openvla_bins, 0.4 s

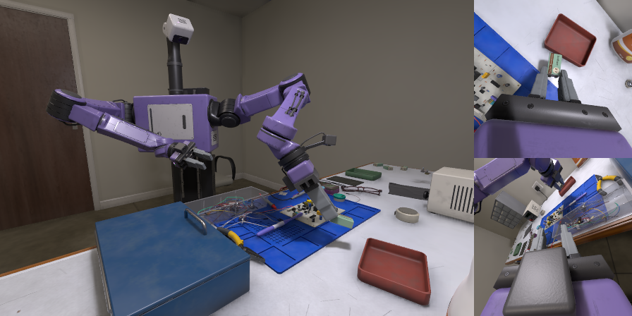R -109 11 745, 84 24 -49, -49 72 -49, 32. L 203 118 482, 53 84 -12, -35 9 -93, 24. Camera 294, -1 -98 -19

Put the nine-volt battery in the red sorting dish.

128 128 128 128 128 128 86 154 141 102 126 179 107 39
